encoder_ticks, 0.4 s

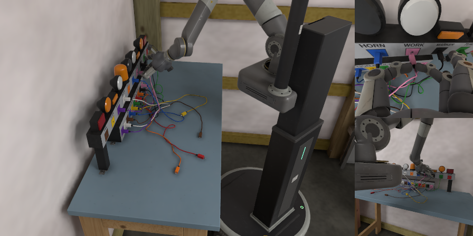R joints -1 44 44 124 51 -49 43, 588 373 1022, 69 35 -63, 55 -82 14, 5, tips 0 -15 157, 30 94 177, 0 13 162, -30 94 176. Torso joints 859. Base. Camera -620 1119 1778, 63 -50 -60, -62 -78 0
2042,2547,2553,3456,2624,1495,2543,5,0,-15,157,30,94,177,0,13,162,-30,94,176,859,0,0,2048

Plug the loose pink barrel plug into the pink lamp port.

2049,2585,2557,3467,2551,1409,2611,0,0,-7,152,30,94,177,0,-4,150,-30,95,176,859,0,0,2048
